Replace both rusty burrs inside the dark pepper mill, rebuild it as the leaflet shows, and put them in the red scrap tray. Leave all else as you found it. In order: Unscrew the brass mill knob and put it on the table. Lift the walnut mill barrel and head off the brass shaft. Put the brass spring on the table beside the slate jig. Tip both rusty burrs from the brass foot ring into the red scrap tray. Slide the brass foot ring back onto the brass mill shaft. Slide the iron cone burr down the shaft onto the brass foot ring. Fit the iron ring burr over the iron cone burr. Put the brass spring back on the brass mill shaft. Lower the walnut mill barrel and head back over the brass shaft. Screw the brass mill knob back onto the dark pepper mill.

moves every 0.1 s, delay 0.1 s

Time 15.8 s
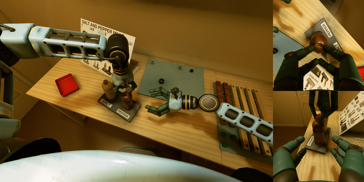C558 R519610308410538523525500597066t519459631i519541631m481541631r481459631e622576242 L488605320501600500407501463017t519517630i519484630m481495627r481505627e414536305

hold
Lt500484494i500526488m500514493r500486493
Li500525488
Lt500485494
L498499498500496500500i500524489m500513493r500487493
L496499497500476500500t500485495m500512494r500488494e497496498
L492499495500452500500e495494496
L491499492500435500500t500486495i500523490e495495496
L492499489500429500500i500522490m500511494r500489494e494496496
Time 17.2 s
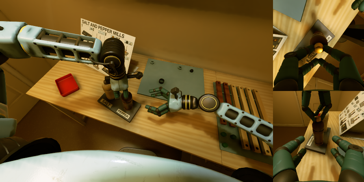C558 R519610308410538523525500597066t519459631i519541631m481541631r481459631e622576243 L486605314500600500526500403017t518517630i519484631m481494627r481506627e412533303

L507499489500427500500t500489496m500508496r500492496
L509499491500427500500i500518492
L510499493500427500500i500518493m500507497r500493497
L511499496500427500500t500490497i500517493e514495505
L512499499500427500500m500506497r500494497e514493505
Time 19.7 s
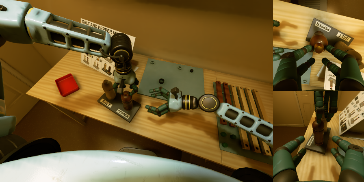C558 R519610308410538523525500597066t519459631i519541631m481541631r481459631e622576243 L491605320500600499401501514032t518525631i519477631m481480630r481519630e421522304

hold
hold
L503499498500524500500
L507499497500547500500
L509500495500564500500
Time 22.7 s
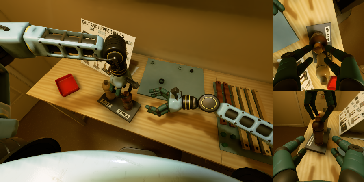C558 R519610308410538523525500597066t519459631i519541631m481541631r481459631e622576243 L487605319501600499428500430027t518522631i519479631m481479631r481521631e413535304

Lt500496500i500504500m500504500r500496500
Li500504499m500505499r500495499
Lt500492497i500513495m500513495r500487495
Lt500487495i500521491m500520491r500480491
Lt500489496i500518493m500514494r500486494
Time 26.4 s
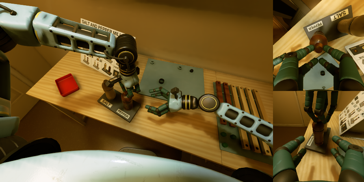C558 R519610308410538523525500597066t519459631i519541631m481541631r481459631e622576242 L494604318500600499435500576019t518518631i519483631m481492628r481508628e423525306

L490499504500434500500t500497499i500505498e495492495
L492499501500454500500t500499500i500502500m500499500r500501500
Lt500501500i500499500
Lt500503500i500497500m500497500r500503500
Lt500505500i500495500m500495501r500505501
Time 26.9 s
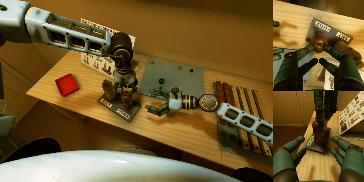C558 R519610308410538523525500597066t519459631i519541631m481541631r481459631e622576243 L491604320500600500401500514023t518520631i519481631m481491628r481509628e421522304

Lt500506500i500494500m500489502r500511502
Lt500502500i500496500m500489502r500511502
Lm500491502r500509502
Lm500494501r500506501
hold
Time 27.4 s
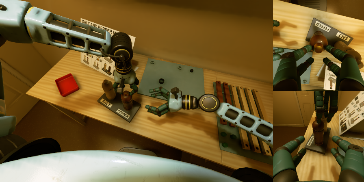C558 R519610308410538523525500597066t519459631i519541631m481541631r481459631e622576243 L491604320500600500401500514032t518524631i519476631m481479631r481521631e421522304

hold
hold
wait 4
L503500498500523500500
L507500497500546500500
L509500495500563500500
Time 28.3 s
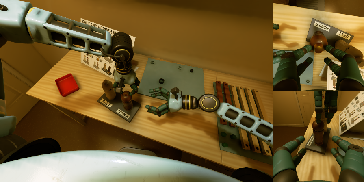C558 R519610308410538523525500597066t519459631i519541631m481541631r481459631e622576243 L492604320500600500407500536031t518524631i519476631m481477631r481523631e422523305

L508500492500568500500
L507500490500569500500e503506504
L505499488500570500500e502505503
L502500488500570500500e500505502
L500500487500569500500e497506501
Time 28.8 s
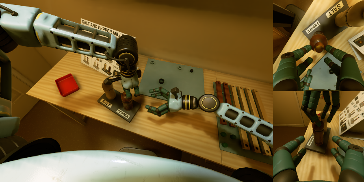C558 R519610308410538523525500597066t519459631i519541631m481541631r481459631e622576243 L495605316499600500485500599031t518524631i519476631m481477631r481523631e423526306

L497500488500569500500e495506500
L495500489500569500500e494507500
L493499489500570500500e491506499
L492499491500569500500e490506498
L490500493500569500500e489506497
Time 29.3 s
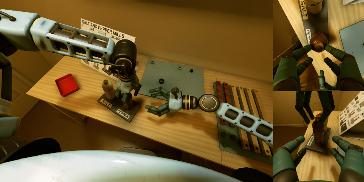C558 R519610308410538523525500597066t519459631i519541631m481541631r481459631e622576243 L493605312500600501572500570031t518524631i519476631m481477631r481523631e421528306

L489500495500569500500e489508497
L488500497500570500500e487506496
L488500499500570500500
L488500502500570500500
L489499504500569500500
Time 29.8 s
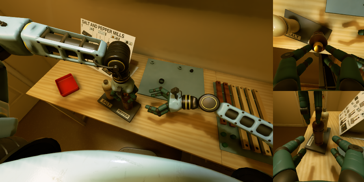C558 R519610308410538523525500597066t519459631i519541631m481541631r481459631e622576243 L489604311500600501596500472031t518524631i519476631m481477631r481523631e415530305

L490499506500569500500e490505496
L492500508500569500500e495505498
L494500510500569500500e497503499
L497500511501570500500
L499499510501570500500
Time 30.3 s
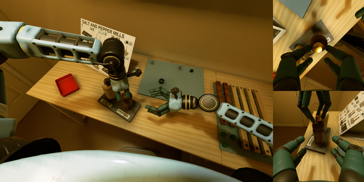C558 R519610308410538523525500597066t519459631i519541631m481541631r481459631e622576243 L485605314501600500523500403031t518524631i519476631m481477631r481523631e411533303

L501499510501570500500
L504499509500569501500
L506500508500565501500t500495500i500505500m500504500r500496500e508502505
L505500504500546500500
Lt500495500i500505500m500504500r500496500
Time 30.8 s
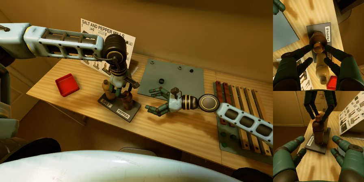C558 R519610308410538523525500597066t519459631i519541631m481541631r481459631e622576242 L487605319500600500425500434025t518520631i519479631m481479631r481521631e413535305

Lt500496500i500504500m500504500r500496500
L500500499500502500500t500495498i500508497m500507498r500493498
Lt500490496i500517493m500515494r500485494
Lt500487495i500522491m500519492r500482492
L499499499t500489496i500518493m500512495r500488495
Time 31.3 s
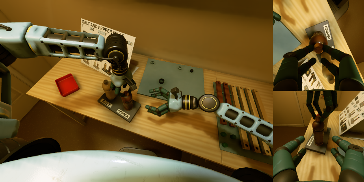C558 R519610308410538523525500597066t519459631i519541631m481541631r481459631e622576243 L487605319500600499420500439018t518517630i519482631m481493627r481507626e413535305

L499499499m500505498r500495498
Lt500490497i500515495m500502500r500498500
Lt500491497i500513495m500501500r500499500
Lt500492498i500512496m500500501r500500501
L499499499500496500500t500494498i500511497m500498501r500501501
L497499496500476500500i500510497m500498501r500502501
L494499493501454500500t500495499i500509498m500497501r500503501
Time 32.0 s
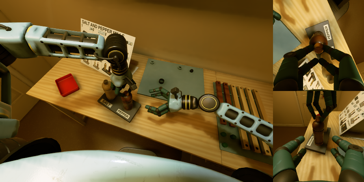C558 R519610308410538523525500597066t519459631i519541631m481541631r481459631e622576243 L487605319500600500426500433019t518517631i519482631m481492628r481508628e413535305

L493499490501439500500t500496499i500507498m500496501r500504501e494496496
L494499489500433500500e494495496
L497500488500431499500i500506498m500497501r500503501e497495497
L500500488500430499500t501496499e501496499
L502500488500430500500i500507498e504495501
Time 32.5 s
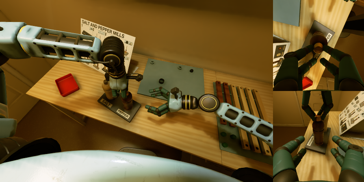C558 R519610308410538523525500597066t519459631i519541631m481541631r481459631e622576243 L485604315501600501504501400020t518517631i519482631m481488629r481512629e411534303

L504499488499430500500m500501500r500499500e506495502
L507499489499430500500m500501500r500499500e508494503
L508499491500431499500e509495503
L510500494500431500500e511496505
L510500496500431500500e513495505
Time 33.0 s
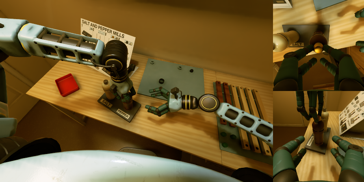C558 R519610308410538523525500597066t519459631i519541631m481541631r481459631e622576243 L488604311500600501589500455020t519517631i519482631m481489629r481512629e413531304

L511500498500430500500m500498500r500501500e514494505
L511499500500430500500t500497499i500506498r500502500e513494504
L510499503500430500500e512493503
L509499505500430499500
L508500507500431500500t500495499i501508498m500502500r500499500
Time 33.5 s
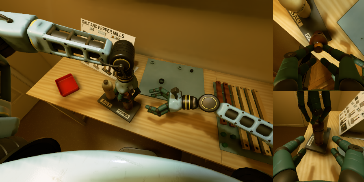C558 R519610308410538523525500597066t519459631i519541631m481541631r481459631e622576243 L493604312500600500577500564020t519518631i519482631m481487629r481513629e420528306

L506500508501431500500t500494498i501509497m500503499r500497499
L504499509501431500500i501510497m500504499r500496499
L501499510500430500500i501509497m500502499e506494500
L498499510500430499500i501509497r500499500e503492498
L496499510500430500500t500496499i501508498m500499501r500501501
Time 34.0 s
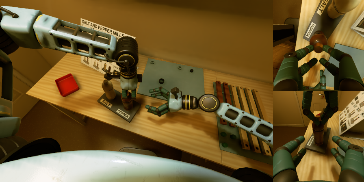C558 R519610308410538523525500597066t519459631i519541631m481541631r481459631e622576242 L495604316500600500482500598019t519517631i519482631m481490628r481510628e423526306

L494499509500431500500i501507498m500498501r500502501
L492499508500431500500i501507498r500502501
L490500506500431500500t500497499i501506498m500498501r500502501
L490499504500434500500t500498499i501504498r500502500
L492500501500454500500t500499500i500501500m500499500r500500499
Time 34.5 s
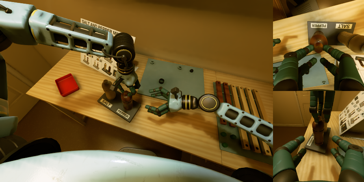C558 R519610308410538523525500597066t519459631i519541631m481541631r481459631e622576242 L492604320500600499410500543019t519518631i519482631m481488629r481512630e422524305

L496499500501476500500t500501500i500499500
Lt500503500i500497500m500498500r500502500
Lt500505500i500495500m500495500r500505501
Lt500505500i500495500m500492501r500509502
Lt500503500i500497500m500492501r500509502
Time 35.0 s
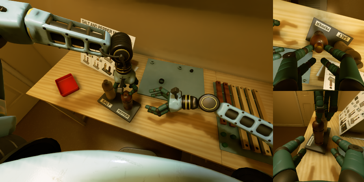C558 R519610308410538523525500597066t519459631i519541631m481541631r481459631e622576243 L491604320500600500401500513029t519523631i519478631m481484630r481516630e420523304

Lm500493501
Lr500504501
hold
hold
L503500498500523500500r500501500e504501502
L507500497500547500500
